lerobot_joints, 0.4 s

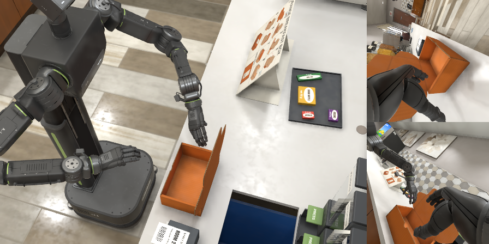R joints 106 116 -131 138 150 -12 -88, 364 -262 1102, 50 41 -76, 59 49 65, 62, tips 13 2 105, 18 76 105, 4 77 105, -10 77 102, -23 78 91. L joints 53 21 -63 93 49 -53 -35, 564 -40 1011, 50 1 -87, -7 100 -3, 81, tips 13 10 103, 17 -86 105, 3 -89 106, -11 -90 103, -23 -85 87. Torso joints 839. Base. Camera 789 -849 2323, -20 53 -83, 95 30 -3
{"right_j1.pos": 105.9, "right_j2.pos": 116.4, "right_j3.pos": -131.3, "right_j4.pos": 138.4, "right_j5.pos": 150.2, "right_j6.pos": -12.1, "right_j7.pos": -88.4, "right_grip.pos": 77, "right_thumb_x.pos": 12.5, "right_thumb_y.pos": 2.0, "right_thumb_z.pos": 104.5, "right_index_x.pos": 17.9, "right_index_y.pos": 76.0, "right_index_z.pos": 105.3, "right_middle_x.pos": 3.5, "right_middle_y.pos": 76.8, "right_middle_z.pos": 104.8, "right_ring_x.pos": -10.3, "right_ring_y.pos": 77.0, "right_ring_z.pos": 102.3, "right_little_x.pos": -23.3, "right_little_y.pos": 78.1, "right_little_z.pos": 90.5, "left_j1.pos": 52.6, "left_j2.pos": 21.0, "left_j3.pos": -63.3, "left_j4.pos": 92.7, "left_j5.pos": 49.3, "left_j6.pos": -53.4, "left_j7.pos": -34.5, "left_grip.pos": 100, "left_thumb_x.pos": 13.0, "left_thumb_y.pos": 9.7, "left_thumb_z.pos": 103.4, "left_index_x.pos": 17.3, "left_index_y.pos": -85.9, "left_index_z.pos": 105.3, "left_middle_x.pos": 3.1, "left_middle_y.pos": -89.3, "left_middle_z.pos": 105.7, "left_ring_x.pos": -10.8, "left_ring_y.pos": -89.7, "left_ring_z.pos": 102.5, "left_little_x.pos": -22.9, "left_little_y.pos": -85.3, "left_little_z.pos": 87.2, "t1.pos": 838.9, "forward.pos": 0.0, "left.pos": 0.0, "turn_left.pos": 0.0}

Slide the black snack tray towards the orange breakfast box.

{"right_j1.pos": 105.8, "right_j2.pos": 116.4, "right_j3.pos": -131.3, "right_j4.pos": 138.3, "right_j5.pos": 150.2, "right_j6.pos": -12.1, "right_j7.pos": -88.4, "right_grip.pos": 77, "right_thumb_x.pos": 12.6, "right_thumb_y.pos": 2.1, "right_thumb_z.pos": 105.0, "right_index_x.pos": 17.9, "right_index_y.pos": 76.2, "right_index_z.pos": 105.3, "right_middle_x.pos": 3.6, "right_middle_y.pos": 76.7, "right_middle_z.pos": 104.8, "right_ring_x.pos": -10.4, "right_ring_y.pos": 77.6, "right_ring_z.pos": 102.3, "right_little_x.pos": -23.4, "right_little_y.pos": 78.3, "right_little_z.pos": 91.1, "left_j1.pos": 52.1, "left_j2.pos": 23.6, "left_j3.pos": -61.7, "left_j4.pos": 95.6, "left_j5.pos": 50.1, "left_j6.pos": -54.2, "left_j7.pos": -32.6, "left_grip.pos": 100, "left_thumb_x.pos": 13.1, "left_thumb_y.pos": 10.0, "left_thumb_z.pos": 103.2, "left_index_x.pos": 17.4, "left_index_y.pos": -88.3, "left_index_z.pos": 104.6, "left_middle_x.pos": 3.2, "left_middle_y.pos": -89.6, "left_middle_z.pos": 105.6, "left_ring_x.pos": -10.8, "left_ring_y.pos": -90.1, "left_ring_z.pos": 102.6, "left_little_x.pos": -24.1, "left_little_y.pos": -87.7, "left_little_z.pos": 86.1, "t1.pos": 838.9, "forward.pos": 0.0, "left.pos": -0.1, "turn_left.pos": 0.0}
